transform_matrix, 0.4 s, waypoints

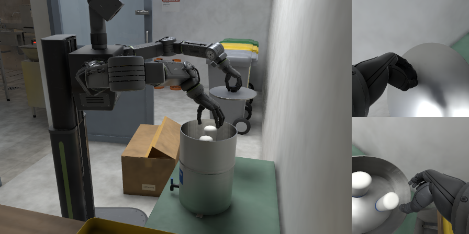R 485 -241 371, 0 0 -100, 96 -30 0, 56, tips 12 5 104, 18 73 105, 4 74 105, -11 73 102, -23 74 92. L 643 155 387, 1 0 -100, -96 28 -1, 18, tips 13 -24 104, 18 -55 105, 3 -53 105, -10 -48 102, -23 -50 92. Base. Camera 346 -1242 772, 2 94 -35, 100 -1 1
right matrix: 0.296 0.955 -0.001 0.485 0.955 -0.296 -0.002 -0.241 -0.002 0.000 -1.000 0.371; gripper: 0.056; thumb: 0.012 0.005 0.104; index: 0.018 0.073 0.105; middle: 0.004 0.074 0.105; ring: -0.011 0.073 0.102; little: -0.023 0.074 0.092
left matrix: -0.281 -0.960 0.007 0.643 -0.960 0.281 0.002 0.155 -0.004 -0.006 -1.000 0.387; gripper: 0.018; thumb: 0.013 -0.024 0.104; index: 0.018 -0.055 0.105; middle: 0.003 -0.053 0.105; ring: -0.010 -0.048 0.102; little: -0.023 -0.050 0.092
base: 0.000 0.000 0.000

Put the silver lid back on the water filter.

right matrix: 0.304 0.953 -0.002 0.536 0.953 -0.304 -0.002 -0.344 -0.003 -0.001 -1.000 0.398; gripper: 0.055; thumb: 0.012 0.004 0.104; ring: -0.011 0.074 0.102; little: -0.023 0.075 0.092
left matrix: -0.305 -0.952 -0.003 0.587 -0.952 0.305 -0.002 0.032 0.002 0.002 -1.000 0.388; gripper: 0.003; thumb: 0.015 -0.040 0.099; index: 0.017 -0.043 0.101; middle: 0.004 -0.049 0.103
